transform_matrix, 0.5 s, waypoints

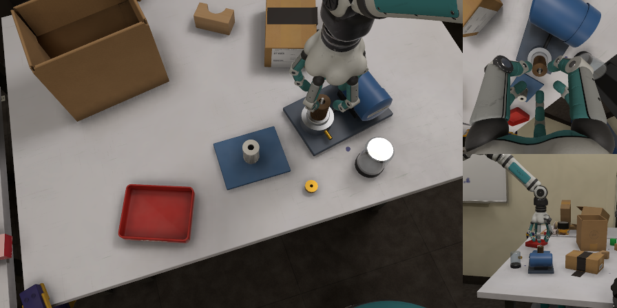R 700 0 143, -1 0 -100, -91 41 1, 53, tips 0 -35 146, 33 -11 146, 21 28 147, -20 28 147, -33 -11 146. Camera 386 280 791, 38 -10 -92, -39 -92 -6
matrix: -0.408 -0.913 -0.008 0.700 -0.913 0.408 0.000 0.000 0.004 0.007 -1.000 0.143; gripper: 0.053; thumb: 0.000 -0.035 0.146; index: 0.033 -0.011 0.146; middle: 0.021 0.028 0.147; ring: -0.020 0.028 0.147; little: -0.033 -0.011 0.146

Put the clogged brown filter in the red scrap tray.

matrix: -0.408 -0.913 -0.001 0.700 -0.913 0.408 -0.001 0.000 0.001 0.001 -1.000 0.132; gripper: 0.051; thumb: 0.000 -0.033 0.146; index: 0.032 -0.011 0.146; middle: 0.020 0.026 0.147; ring: -0.019 0.026 0.147; little: -0.031 -0.010 0.146
